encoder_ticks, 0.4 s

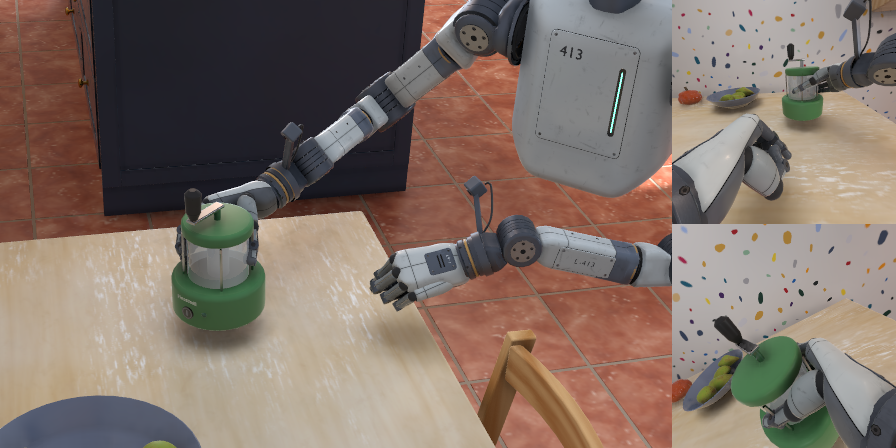R joints -17 41 10 107 -1 -30 121, 490 -390 872, 84 34 -41, 37 -93 -1, 83, tips 13 -5 124, 19 93 126, 3 93 125, -14 93 122, -28 105 102. L joints 14 8 -56 101 15 -37 41, 355 -189 812, -3 -65 -76, -86 40 -31, 0, tips 21 -44 81, 17 -51 124, 6 -44 75, -10 -40 66, -22 -38 60. Torso joints 543. Camera 1621 402 1747, -76 -40 -51, -50 87 6
1855,2512,2163,3264,2035,1705,3426,83,13,-5,124,19,93,126,3,93,125,-14,93,122,-28,105,102,2203,2137,1416,3196,2214,1633,2510,0,21,-44,81,17,-51,124,6,-44,75,-10,-40,66,-22,-38,60,543

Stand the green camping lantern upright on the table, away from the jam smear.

1641,2714,2224,3226,2161,1986,3472,69,16,36,125,20,66,125,4,79,124,-12,84,122,-28,103,103,2217,2119,1405,3158,2225,1659,2502,0,21,-44,81,14,-50,123,6,-44,75,-10,-40,66,-22,-38,60,543
